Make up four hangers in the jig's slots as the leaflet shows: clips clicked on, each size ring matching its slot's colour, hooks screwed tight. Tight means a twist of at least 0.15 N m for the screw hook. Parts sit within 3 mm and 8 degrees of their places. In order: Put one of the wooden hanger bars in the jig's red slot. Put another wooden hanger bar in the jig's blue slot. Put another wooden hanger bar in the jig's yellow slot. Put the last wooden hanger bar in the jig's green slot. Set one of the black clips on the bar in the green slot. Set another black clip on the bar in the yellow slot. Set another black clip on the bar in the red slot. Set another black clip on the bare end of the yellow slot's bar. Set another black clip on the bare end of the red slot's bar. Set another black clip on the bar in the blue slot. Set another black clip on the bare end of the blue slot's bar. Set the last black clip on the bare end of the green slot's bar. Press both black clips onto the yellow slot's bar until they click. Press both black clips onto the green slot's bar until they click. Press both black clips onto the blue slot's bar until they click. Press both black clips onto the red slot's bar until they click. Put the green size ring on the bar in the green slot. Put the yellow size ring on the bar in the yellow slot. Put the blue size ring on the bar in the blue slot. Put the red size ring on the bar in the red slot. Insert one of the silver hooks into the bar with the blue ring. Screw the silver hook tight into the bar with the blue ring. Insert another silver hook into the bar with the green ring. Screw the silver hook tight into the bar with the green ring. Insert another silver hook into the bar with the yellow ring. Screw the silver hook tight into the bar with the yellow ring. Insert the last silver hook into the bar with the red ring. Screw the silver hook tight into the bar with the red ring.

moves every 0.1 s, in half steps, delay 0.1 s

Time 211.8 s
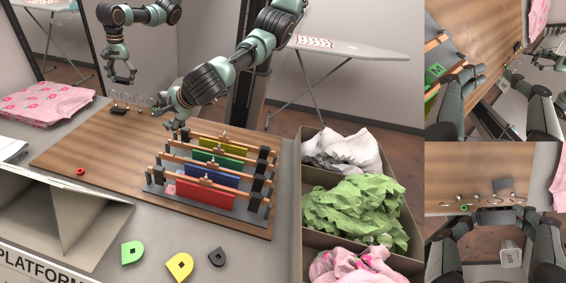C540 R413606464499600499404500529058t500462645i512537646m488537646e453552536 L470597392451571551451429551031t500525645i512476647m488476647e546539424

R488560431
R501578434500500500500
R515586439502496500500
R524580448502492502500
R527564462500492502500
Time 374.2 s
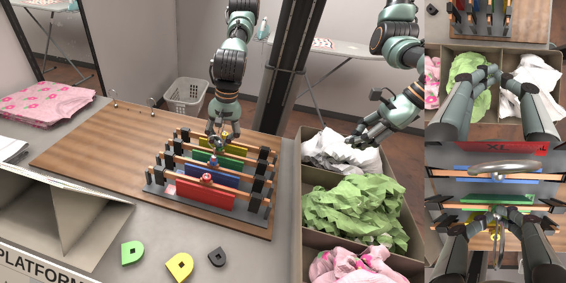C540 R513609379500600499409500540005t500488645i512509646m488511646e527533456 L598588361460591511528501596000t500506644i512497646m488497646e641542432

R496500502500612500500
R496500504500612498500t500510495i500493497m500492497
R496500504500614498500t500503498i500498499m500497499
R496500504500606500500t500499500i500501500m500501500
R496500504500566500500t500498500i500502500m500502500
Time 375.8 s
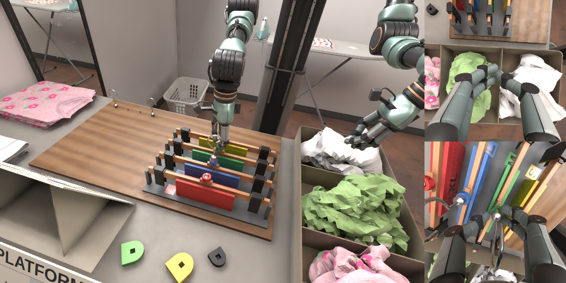C540 R512609379500600500473500596018t500482646i512517647m488518647e527532456 L598588361460591511528500596000t500506644i512497646m488497646e641542432

R502496504500386500500
R500496504500384500500
R500498506500386500500
R500498506500388500500
R500498506500388500500
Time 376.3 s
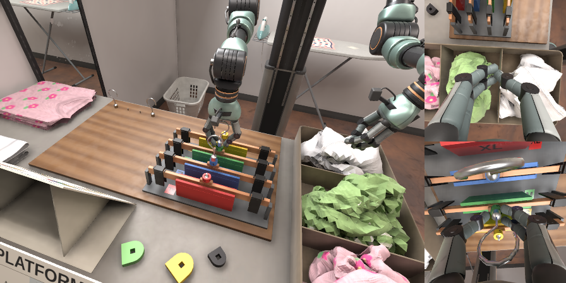C540 R513609379500600500403500523019t500482646i512517647m488518647e527533456 L598588361460591511528501596000t500506644i512497646m488497646e641542432

R500498504500390500500
R500498504500390500500
R498496504500388500500
R498496506500388500500
R498498506500388500500
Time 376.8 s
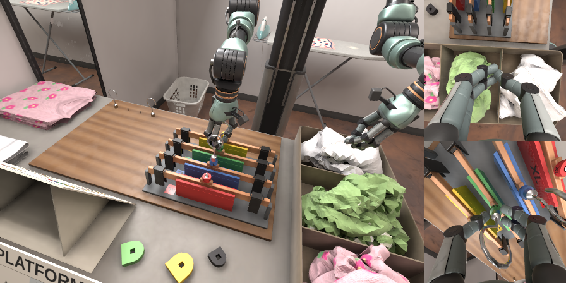C540 R513609379500600500433500426019t500482646i512517647m488518647e528533457 L598588361460591511528501596000t500506644i512497646m488497646e641542432

R498498504500384500500
R498496502500386500500
R498496502500388500500
R498498502500388500500
R498498502500388500500
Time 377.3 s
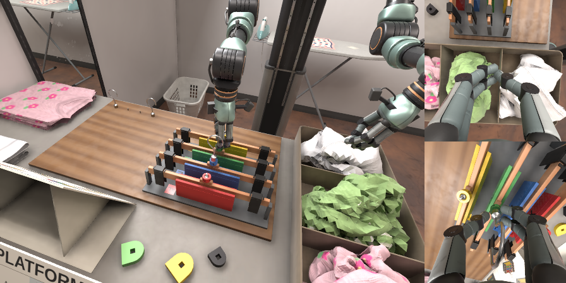C540 R512609380500600500533500406019t500482646i512517647m488518647e527534457 L598588361460591511528501596000t500506644i512497646m488497646e641542432

R498496502500386500500
R500496502500388502500
R500498502500386502500
R502498502500388500500
R500498502500386500500t500506500i500494500m500494500
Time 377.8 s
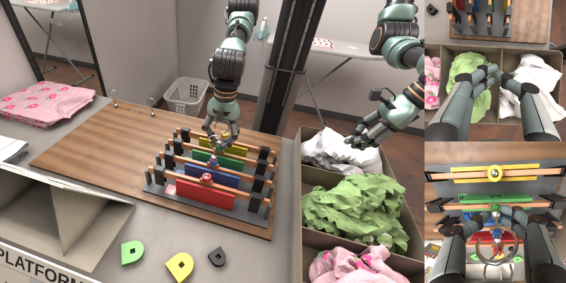C540 R512609379499600500598501482019t500482646i512517647m488518647e527533456 L598588361460591511528501596000t500506644i512497646m488497646e641542432

R500498502500388500500
R500498502500386500500t500506500i500494500m500494500
R502496502500388500500t500501500i500494500m500494500
R502496502500400500500t500503499i500497499m500498499
R500498502500442500500t500510495i500492496m500494497
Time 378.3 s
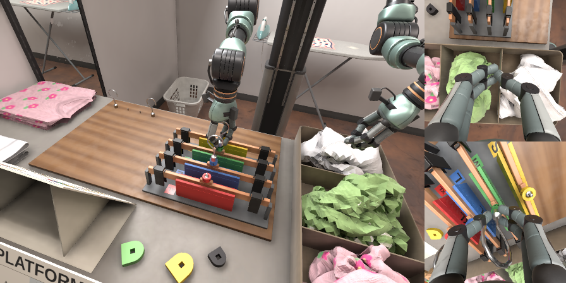C540 R512609379500600500563500578009t500486646i512513648m488511647e527532456 L598588361460591511528501596000t500506644i512497646m488497646e641542432

R500498504500498500500t500517492i500489494m500491495
R498496504500556500500t500519491i500486494m500489495
R498496504498596500500i500486494m500489495
R498496504498610500500m500488495
R498496506500610500500t500516492
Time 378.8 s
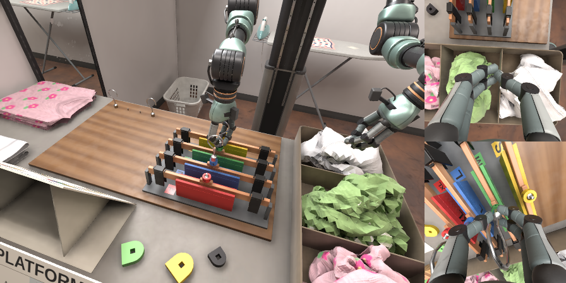C540 R512609379500600500573500568004t500490645i512511646m488510646e527532456 L598588361460591511528500596000t500506644i512497646m488497646e641542432

R499496508500612500500
R500496506500612500500
R500498506500614500500
R502498506500614500500
R502498506500614500500
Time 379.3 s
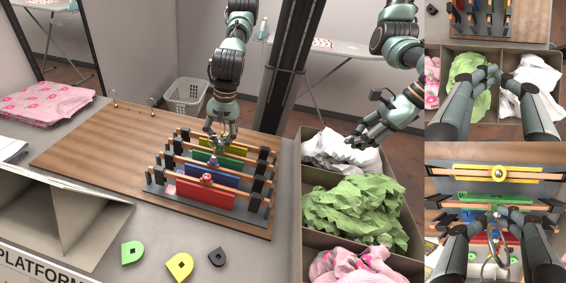C540 R512609379500600500595500469004t500489645i512511646m488510646e527533456 L598588361460591511528501596000t500506644i512497646m488497646e641542432

R502496506498610500500
R502496506498614500500
R504498506500612500500
R504498504500616498500
R504496502500614498500
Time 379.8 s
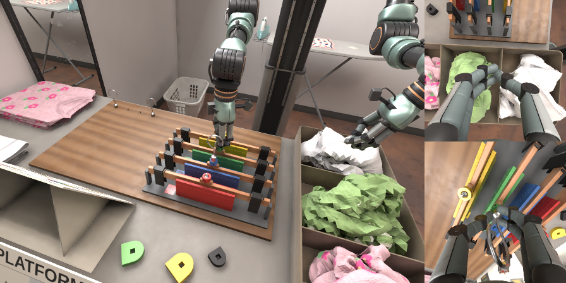C540 R512609380499600500519500402004t500489645i512511646m488510646e527534457 L598588361460591511528501596000t500506644i512497646m488497646e641542432

R504496502500614500500
R502496502500612500500
R502498502498614500500
R502498502498614500500
R502496502500612500500
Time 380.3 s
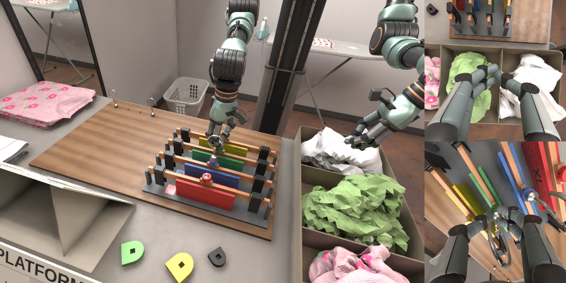C540 R513609379500600500423500436004t500490645i512511646m488510646e528534457 L598588361460591512528500596000t500506644i512497646m488497646e641542432

R502496500500614500500
R500496500500614500500
R500496502498616500500
R498496502498614500500
R498498502500612500500
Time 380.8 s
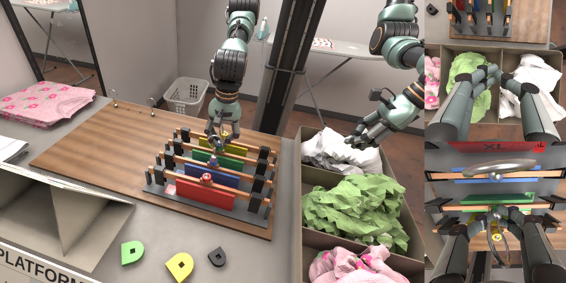C540 R513609379499600500407500536004t500490645i512511646m488510646e528533456 L598588361460591511528500596000t500506644i512497646m488497646e641542432

R498498500500612500500t500512494i500489495m500491496
R498498502498612500500t500504499i500496499m500497499
R498496502498608500500t500499500i500501500m500501500
R498496504500570498500t500498500i500502500m500502500
R498496504500526498500t500497500i500503500m500503500
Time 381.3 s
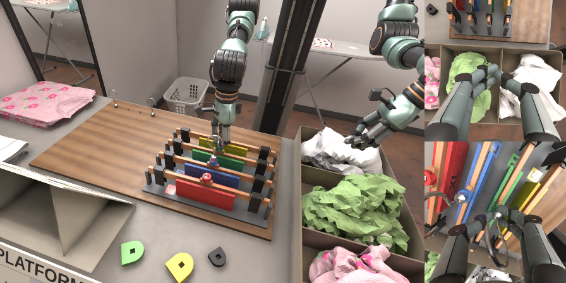C540 R513609378499600500486500599006t500488646i512512647m488511646e527532455 L598588361460591511528501596000t500506644i512497646m488497646e641542432

Rt500497500i500504500m500504500
Rt500495500i500505500m500505500
hold
Ri500502500m500502500
R502498504500478502500
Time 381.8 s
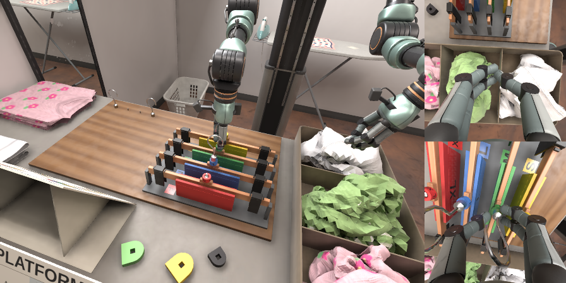C540 R512609378500600500497500600018t500482646i512517647m488517646e527532455 L598588361460591511528501596000t500506644i512497646m488497646e641542432

R502498506500434502500
R502498506500400500500
R502496506500388500500
R502496506500386500500
R502498506500386500500
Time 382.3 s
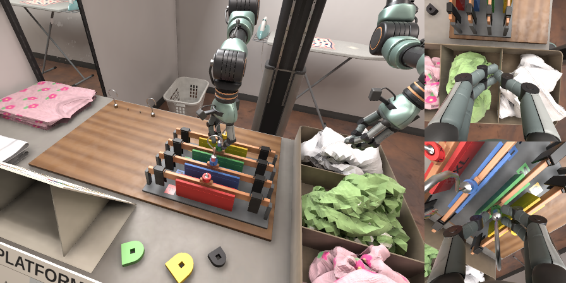C540 R513609379499600500437500578019t500481646i512518647m488517646e527533456 L598588361460591511528501596000t500506644i512497646m488497646e641542432

R500498506500388500500
R500498506500388500500
R500498504500390500500
R500498504500388500500
R498496504500384500500
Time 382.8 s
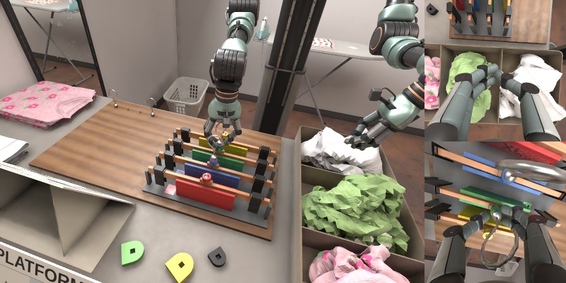C540 R513609379500600500401500484019t500481646i512518647m488517646e528533457 L598588361460591511528501596000t500506644i512497646m488497646e641542432

R498496506500388502500
R498496506500386502500
R500498504500386500500
R498498502502388500500
R498498502502386500500
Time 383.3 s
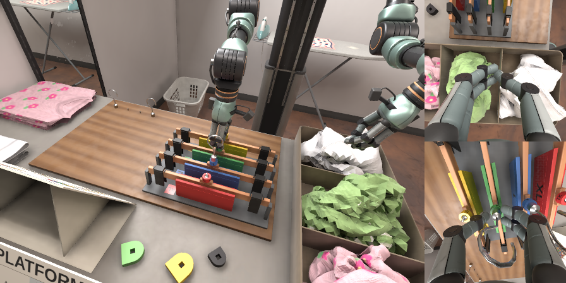C540 R513609380500600500478499403019t500481646i512518647m488517646e527534457 L598588361460591511528501596000t500506644i512497646m488497646e641542432

R498496504500386500500
R498496504500388500500
R498498504500384500500
R498498502500388500500
R500498502500388500500
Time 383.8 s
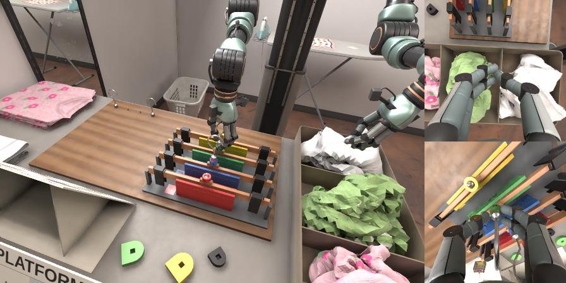C540 R512609380500600500568500427019t500481646i512518647m488517646e527534457 L598588361460591511528501596000t500506644i512497646m488497646e641542432

R500496500500386500500
R500496502500388502500
R500498502500390502500t500505500i500495500m500495500
R502498502500386500500
R500496502500386500500t500505500i500495500
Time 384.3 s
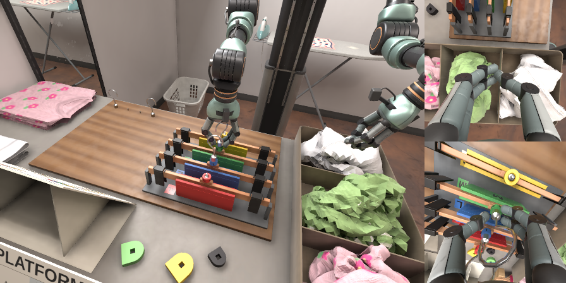C540 R512609379499600500597501524017t500482646i512517647m488517646e527533456 L598588361460591511528500596000t500506644i512497646m488497646e641542432

R500498502500386500500t500505500i500495500m500495500
R502498502500400500500t500500499i500495500m500495500
R500498502500438500500t500501500i500499500m500499500
R500498504500490502500t500508496i500494497m500496498
R498496504500550500500t500516493i500490495m500493496
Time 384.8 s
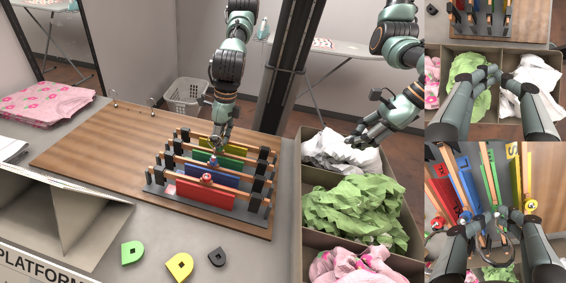C540 R512609379500600500542500591008t500486646i512512647m488510647e527532456 L598588361460591511528501596000t500506644i512497646m488497646e641542432

R498496504500592500500t500519491i500486494m500489495
R498496504500610500500t500517492i500487494m500488495
R500496506498612500500
R500496506498616500500i500486494
R500498506498612500500
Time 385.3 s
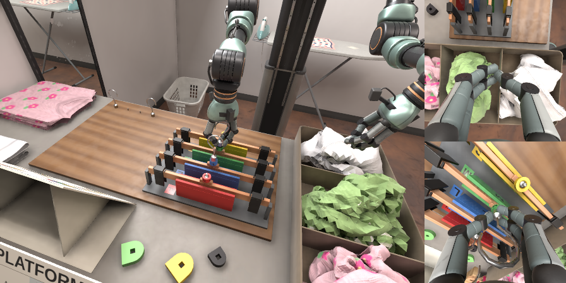C540 R512609379499600500597501525004t500489645i512511646m488510646e527533456 L598588361460591511528501596000t500506644i512497646m488497646e641542432

R500498506500614500500
R500498506500614500500
R502496506498612500500
R502498506498614500500
R502496506498614498500
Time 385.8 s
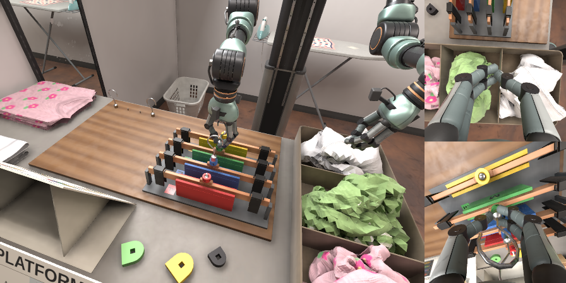C540 R512609380499600500568500427004t500489645i512511646m488510646e527534457 L598588361460591512528500596000t500506644i512497646m488497646e641542432

R502496506500612498500
R502498504500612500500
R504498502500614500500
R504496502500612500500
R504496502498614500500
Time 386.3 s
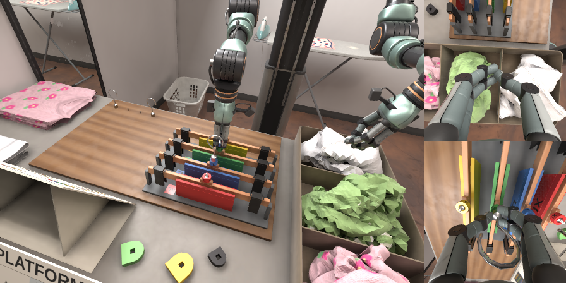C540 R513609380500600500480500402004t500489645i512511646m488510646e527534457 L598588361460591511528501596000t500506644i512497646m488497646e641542432

R502496502498612500500
R502496502500614500500
R502496502500612500500
R502498502498612500500
R500498502498612500500
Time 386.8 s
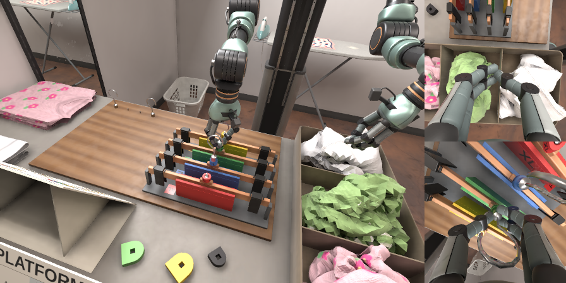C540 R513609379499600500404499471004t500489645i512511646m488510646e528533456 L598588361460591511528501596000t500506644i512497646m488497646e641542432

R500496502498614500500
R498496500498612500500
R498498502500614498500
R498496502500614498500t500512495i500489496m500490496
R498496502498614500500t500505498i500496498m500496498
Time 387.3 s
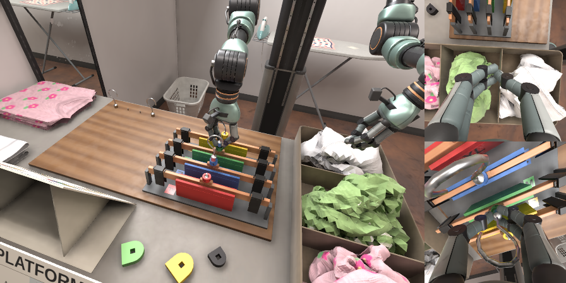C540 R513609379500600500436500577004t500489645i512511646m488510646e527532456 L598588361460591511528501596000t500506644i512497646m488497646e641542432

R498496502498608500500t500499500i500501500m500501500
R498498502500576500500t500498500i500502500m500502500
R498496504500532500500t500497500i500503500m500503500
R500496504t500497500i500504500m500503500
Rt500497500i500504500m500503500
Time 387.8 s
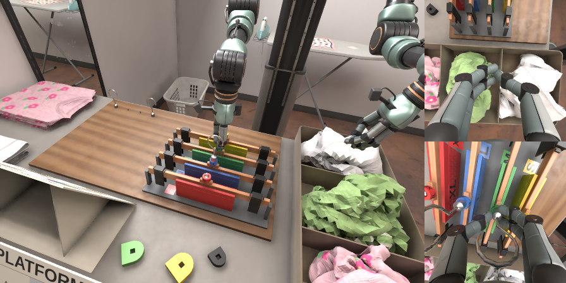C540 R512609379499600500497500600011t500486645i512513646m488513646e527532456 L598588361460591511528501596000t500506644i512497646m488497646e641542432

hold
R500498504500486500500t500498500i500502500m500502500
R502496504500444500500t500498500
R502496506500404500500
R502496506500390500500m500501500
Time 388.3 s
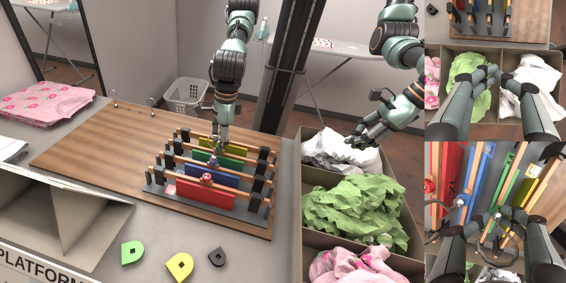C540 R512609378499600500478500597017t500483645i512517647m488516646e527532455 L598588361460591511528501596000t500506644i512497646m488497646e641542432

R502498506500388500500
R502498506502386500500
R500498506502386500500
R500496504500388500500
R500498506500388500500
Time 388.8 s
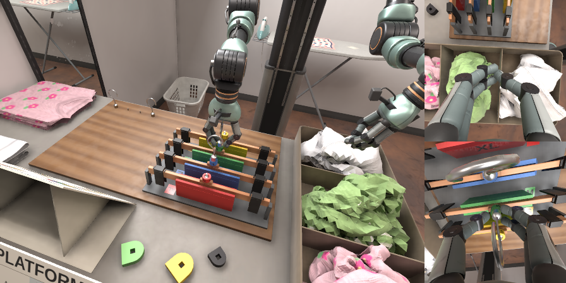C540 R513609379500600500402500518018t500482645i512517647m488517646e527533456 L598588361460591511528501596000t500506644i512497646m488497646e641542432

R500498506500388500500
R498498506500388500500
R498496504500388500500
R498496504500388500500
R498496504500390500500
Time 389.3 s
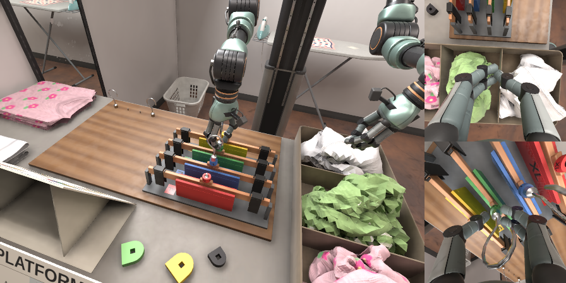C540 R513609379500600500436500423018t500482645i512517647m488517646e527533457 L598588361460591511528501596000t500506644i512497646m488497646e641542432

R498498504500386500500
R498498504500386500500
R498498504500386500500
R498496502500388500500
R498496502500388500500
